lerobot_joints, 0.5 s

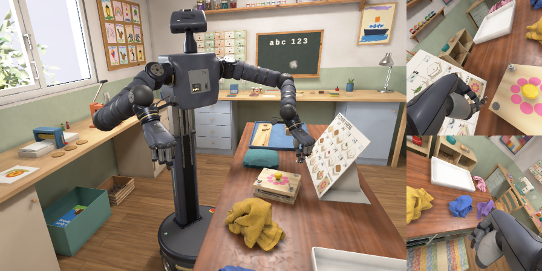R joints 37 59 -17 94 57 -78 12, 578 -446 294, 0 -1 -100, 100 0 0, 0, tips 21 44 80, 17 48 125, 6 43 74, -10 40 66, -22 39 60. L joints 69 45 -94 95 37 -48 63, 608 188 129, 6 -2 -100, -99 15 -6, 0, tips 16 -40 124, 17 -53 126, 7 -45 63, -10 -43 56, -22 -42 51. Torso joints 794. Base. Camera 1200 -745 629, -77 54 -34, 58 81 -5
{"right_j1.pos": 37.1, "right_j2.pos": 59.0, "right_j3.pos": -16.5, "right_j4.pos": 93.9, "right_j5.pos": 56.9, "right_j6.pos": -78.1, "right_j7.pos": 11.9, "right_grip.pos": 0, "right_thumb_x.pos": 20.8, "right_thumb_y.pos": 44.2, "right_thumb_z.pos": 80.5, "right_index_x.pos": 17.2, "right_index_y.pos": 48.0, "right_index_z.pos": 124.6, "right_middle_x.pos": 6.2, "right_middle_y.pos": 43.4, "right_middle_z.pos": 74.4, "right_ring_x.pos": -10.2, "right_ring_y.pos": 40.2, "right_ring_z.pos": 66.3, "right_little_x.pos": -21.9, "right_little_y.pos": 39.0, "right_little_z.pos": 59.8, "left_j1.pos": 69.5, "left_j2.pos": 45.5, "left_j3.pos": -93.5, "left_j4.pos": 95.1, "left_j5.pos": 36.5, "left_j6.pos": -47.8, "left_j7.pos": 63.5, "left_grip.pos": 0, "left_thumb_x.pos": 15.9, "left_thumb_y.pos": -40.3, "left_thumb_z.pos": 124.2, "left_index_x.pos": 17.0, "left_index_y.pos": -53.1, "left_index_z.pos": 125.7, "left_middle_x.pos": 6.7, "left_middle_y.pos": -45.1, "left_middle_z.pos": 63.0, "left_ring_x.pos": -9.9, "left_ring_y.pos": -43.3, "left_ring_z.pos": 55.8, "left_little_x.pos": -21.9, "left_little_y.pos": -42.1, "left_little_z.pos": 50.9, "t1.pos": 794.2, "forward.pos": 0.0, "left.pos": 0.0, "turn_left.pos": 0.0}

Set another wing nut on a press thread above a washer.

{"right_j1.pos": 37.0, "right_j2.pos": 59.0, "right_j3.pos": -16.5, "right_j4.pos": 93.8, "right_j5.pos": 56.9, "right_j6.pos": -78.0, "right_j7.pos": 11.8, "right_grip.pos": 0, "right_thumb_x.pos": 20.7, "right_thumb_y.pos": 44.1, "right_thumb_z.pos": 80.4, "right_index_x.pos": 16.9, "right_index_y.pos": 47.8, "right_index_z.pos": 124.7, "right_middle_x.pos": 6.1, "right_middle_y.pos": 43.8, "right_middle_z.pos": 74.0, "right_ring_x.pos": -10.4, "right_ring_y.pos": 39.6, "right_ring_z.pos": 67.0, "right_little_x.pos": -21.8, "right_little_y.pos": 39.0, "right_little_z.pos": 59.7, "left_j1.pos": 66.9, "left_j2.pos": 42.9, "left_j3.pos": -95.2, "left_j4.pos": 90.7, "left_j5.pos": 32.9, "left_j6.pos": -43.3, "left_j7.pos": 65.1, "left_grip.pos": 0, "left_thumb_x.pos": 18.2, "left_thumb_y.pos": -51.2, "left_thumb_z.pos": 120.3, "left_index_x.pos": 18.6, "left_index_y.pos": -41.5, "left_index_z.pos": 121.2, "left_middle_x.pos": 6.7, "left_middle_y.pos": -45.2, "left_middle_z.pos": 63.0, "left_ring_x.pos": -10.0, "left_ring_y.pos": -43.4, "left_ring_z.pos": 55.7, "left_little_x.pos": -21.5, "left_little_y.pos": -42.2, "left_little_z.pos": 50.9, "t1.pos": 794.6, "forward.pos": 0.0, "left.pos": 0.0, "turn_left.pos": 0.0}
